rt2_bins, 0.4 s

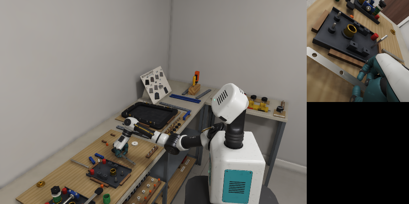R 573 -407 830, 0 0 -100, 57 82 0, 4, tips 18 32 107, 18 59 108, 6 43 69, -10 40 61, -21 40 55. Base. Camera 216 768 1773, 13 -90 -42, -99 -15 2

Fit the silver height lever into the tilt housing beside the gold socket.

0 120 143 140 126 128 71 255 129 127 128 128 128 128 128 128 124 128 129 125 127 128 126 128 128 128
